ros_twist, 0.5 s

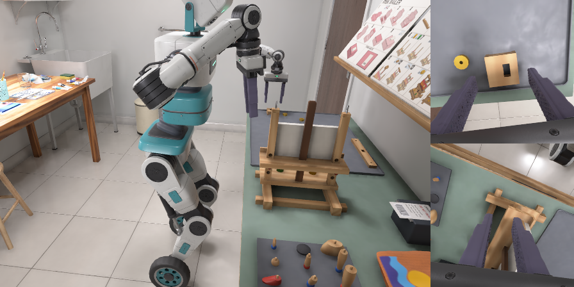R 312 -394 1079, 14 3 -99, -26 97 0, 30. L 448 495 837, 0 0 -100, -100 -7 0, 78. Base. Camera 299 -1248 1379, -10 89 -44, 99 12 3

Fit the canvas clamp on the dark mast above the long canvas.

right_twist: {linear: {x: 0.000, y: 0.000, z: 0.000}, angular: {x: 0.00, y: 0.00, z: 0.00}}
right_gripper: {position: 0.030}
left_twist: {linear: {x: -0.001, y: 0.002, z: -0.066}, angular: {x: 0.00, y: 0.00, z: -0.02}}
left_gripper: {position: 0.086}
cmd_vel: {linear: {x: 0.000, y: 0.000}, angular: {z: 0.000}}
